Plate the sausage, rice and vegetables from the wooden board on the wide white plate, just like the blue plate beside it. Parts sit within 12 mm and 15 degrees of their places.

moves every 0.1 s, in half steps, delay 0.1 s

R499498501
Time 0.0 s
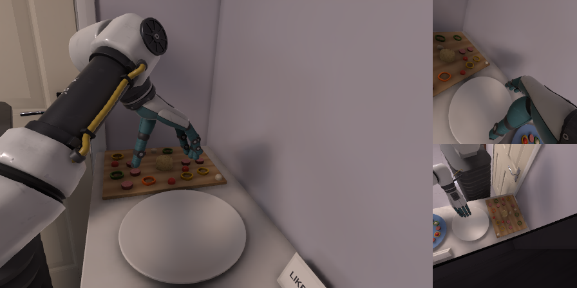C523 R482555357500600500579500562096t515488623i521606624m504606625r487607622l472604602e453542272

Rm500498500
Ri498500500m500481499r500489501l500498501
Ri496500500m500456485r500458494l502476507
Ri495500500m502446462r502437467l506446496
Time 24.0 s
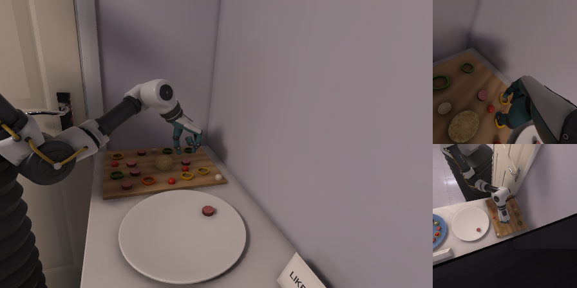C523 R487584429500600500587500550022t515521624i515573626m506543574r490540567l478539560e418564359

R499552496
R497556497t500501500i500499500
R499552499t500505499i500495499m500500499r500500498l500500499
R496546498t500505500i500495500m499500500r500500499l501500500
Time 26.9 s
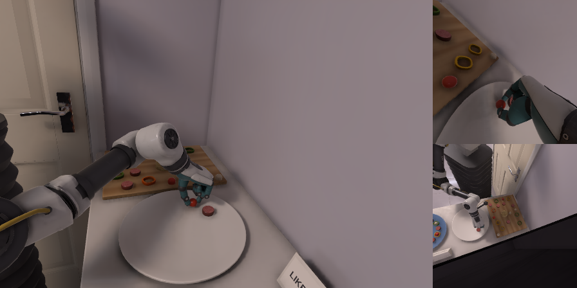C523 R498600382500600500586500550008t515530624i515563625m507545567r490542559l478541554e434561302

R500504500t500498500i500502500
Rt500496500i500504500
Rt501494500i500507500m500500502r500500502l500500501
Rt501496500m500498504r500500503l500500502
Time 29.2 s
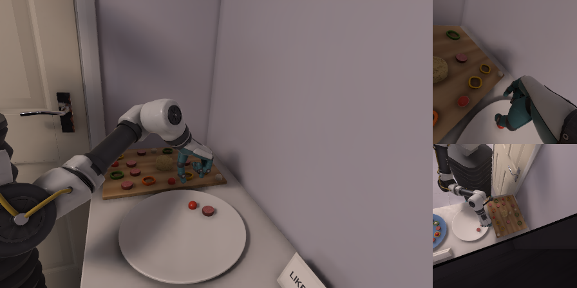C523 R495588398500600501578500562028t515517624i515577626m507543574r490540566l479539560e434565319

R474496615500476500500
R472498613500474500500
R474498609500476500500
R474500603500478500500
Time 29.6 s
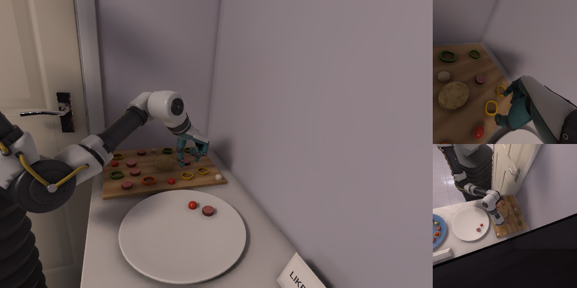C523 R490588420500600500567500574028t515517624i515577626m507543574r490540566l479539560e427566343

R478504592501480499500
R482510567501484499500
R488512543501490499500
R493510519500494500500
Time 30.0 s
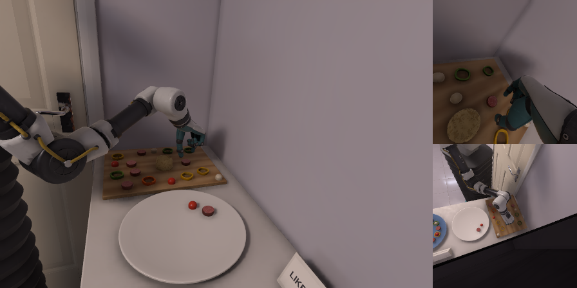C523 R486589438500600500556500583028t515517624i515577626m507543574r490540566l479539560e424562359

R495506507
R497504500
R497502500
hold
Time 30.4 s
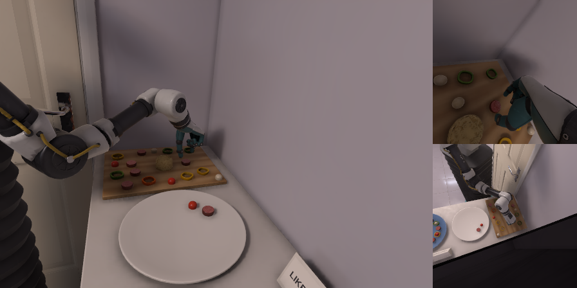C523 R486592440500600499554500584028t515517624i515577626m507543574r490540566l479539560e423561361

hold
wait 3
R497496497
hold
hold
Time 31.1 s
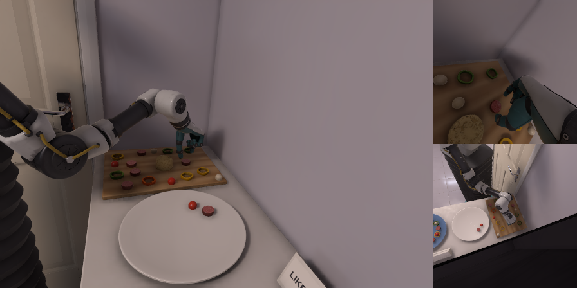C523 R486592440500600500554500584028t515517624i515577626m507543574r490540566l479539560e423561361

hold
R499510499
R499526499t500501500i500499500
R499538499t500506500i500494499m500500499r500500499l500501499
R497536500t500505500i500495500m500500501r500499500l500501500
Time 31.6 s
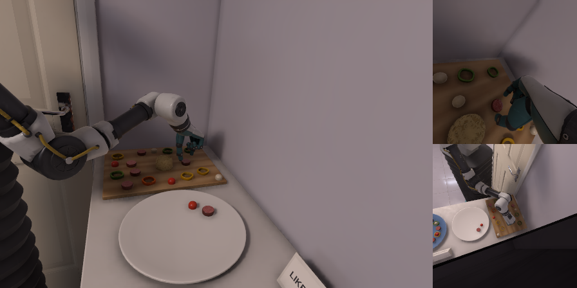C523 R486595440500600499554501584027t515517624i515577626m507543574r490540566l479539560e423561360

R497522500t500504500i500495500m500500501r500500501
R496510498t500503500i500496500r500500501l500500501
Rt500503500i500495500
Rt500503500i500495500
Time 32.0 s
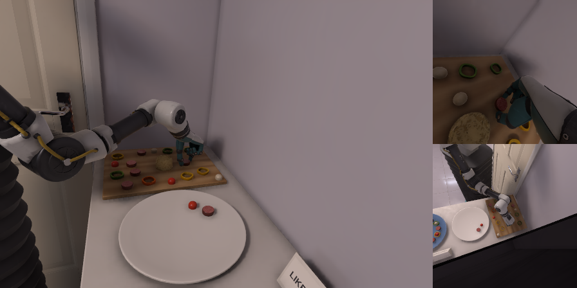C523 R486600440500600499554501584019t515523624i515570625m507543574r490540566l479540560e423562359

Rt500504500i499500500
Rt500503499i500497499m500500499r500500499l500500499
Rt500505499i500494499m500500497r500500497l500500497
R497492500t500503499i501494499
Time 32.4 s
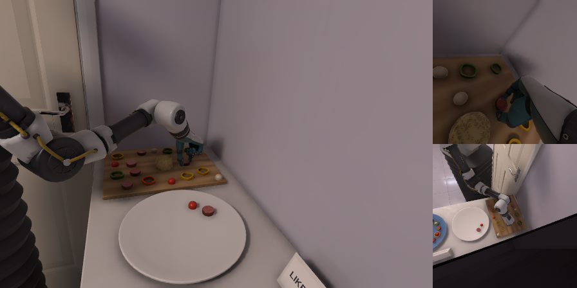C523 R486600440500600500554500584016t515524624i515569625m507543574r490540566l478539559e422562359

R499482499t500505499i501494499m500500497r500500497l501500497
R502462487501506499500m500500497r500500497
R510438467500514500500m500500497r500500497l501501498
R520434439500524500500m500500497l500501498
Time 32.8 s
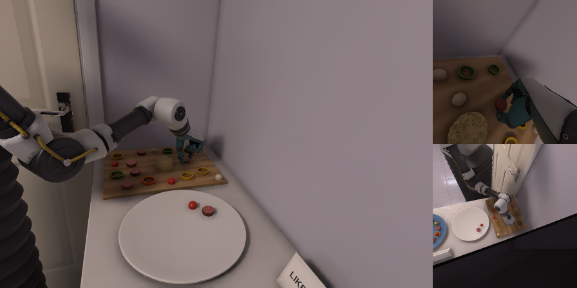C523 R487594438500600500557500582016t515524624i515567625m507543569r490540561l479540555e423562358

R530448414500528500500
R537474394500532500500m500501498r500501498l500500499
R542486385500532500500
R543494383499532501500
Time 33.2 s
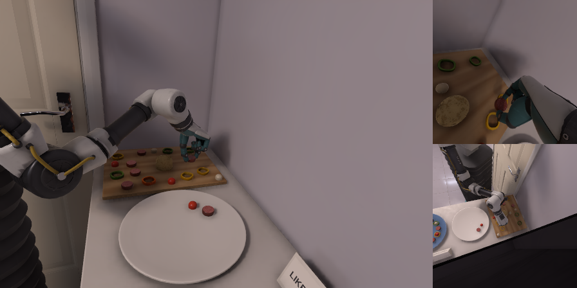C523 R493588422500600500571500571016t515524624i515567625m507544567r490541560l478540554e426564349

R542496385500532500500
R540498386500532500500
R540496386500532500500
R542496388499532501500
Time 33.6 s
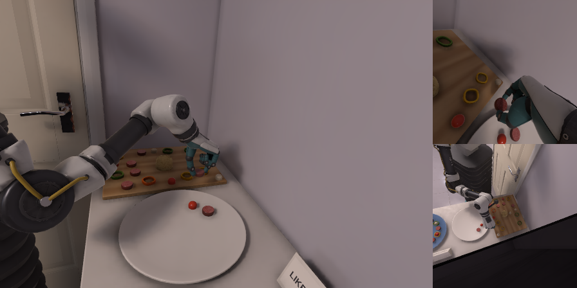C523 R502587397500600501585500552016t515524624i515567625m507544566r490541559l478540554e437563322

R543496386499532501500
R542498388499530499500
R540498392499530499500
R537504397500530500500
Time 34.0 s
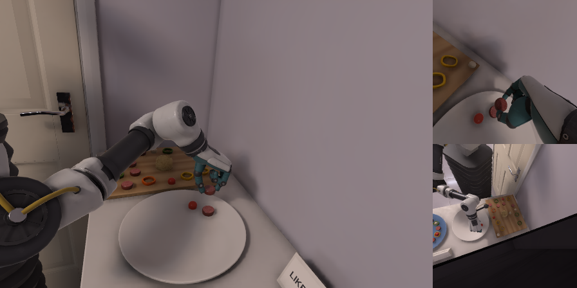C523 R509587378500600500593500536016t515524624i515567625m507544566r490541559l478540554e445555303

R535512404500528500500
R530528417499526501500
R523546439499524501500
R515552465500518500500
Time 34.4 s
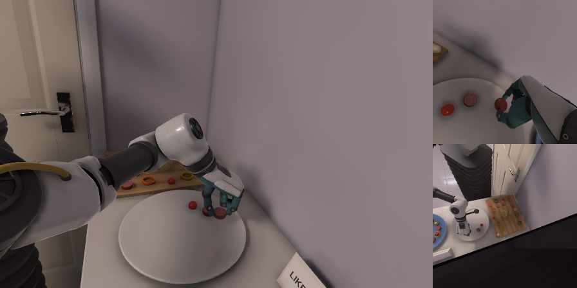C523 R516591360500600500598500519016t515524624i515567625m507544566r490541559l478540554e455535284

R505546488
R500532500
R499520501
R499510501t500503500i500497500
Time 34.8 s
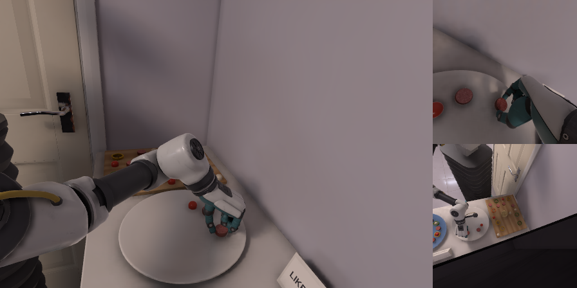C523 R517600357500600500599500513016t515524624i515567625m507544566r490541559l478540554e450541285

R499504501t500501500i500499500
R499502501t500498500i500502500
Rt500496500i500504500
Rt500496500i500504500
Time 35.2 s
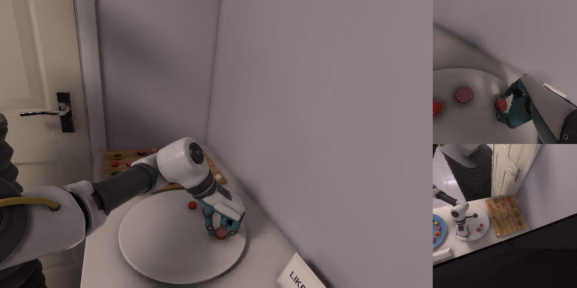C523 R518601357500600500599500513019t515523624i515569626m507544566r490541559l478540554e448543286

Rt500498500i500504500m500500502r500500502l500500501
Rm500499505r500499504l500499503
Rm500499505r500499504l500499504
Rm500500505r500500504l501499504
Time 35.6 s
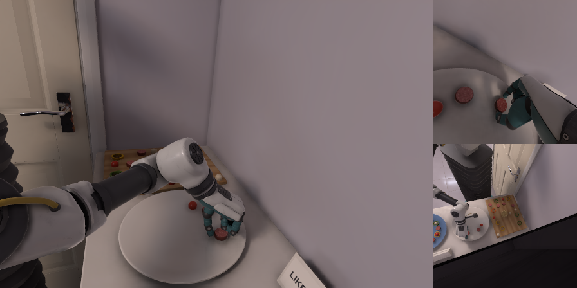C523 R517601357500600500599500513023t514520624i515573626m507544570r490540562l478540556e448543286

R499498501t501499500r500500502l500500502
R498498504r500500502l500500502
hold
hold
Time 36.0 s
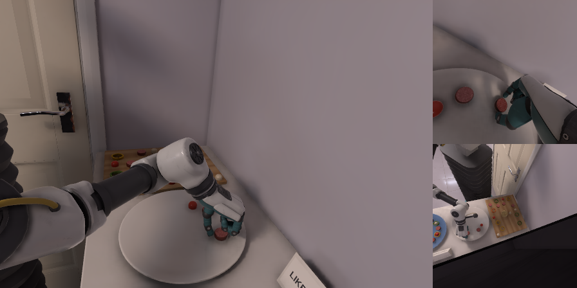C523 R517601358500600500599500513024t515520624i515574626m507544574r490540565l478539559e448544287

R499498501
hold
R499496501
R499488501
R498474504
R498448518500508500500
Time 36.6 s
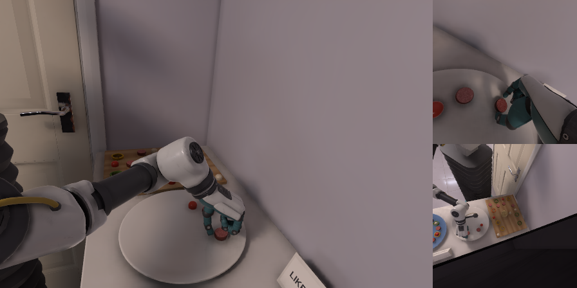C523 R517601358500600500599500513024t515519624i515574626m507544574r490540566l478539560e448543287

R498430537500516500500t500501500i500498499
R498434564500522500500t500505500i500494499m500500499r500500499l501500499
R498454588500524500500t499500500i499500500m499500501r500500501l501500500
R497476607500526500500t500504500i500497500m499500500r500500499l500500499
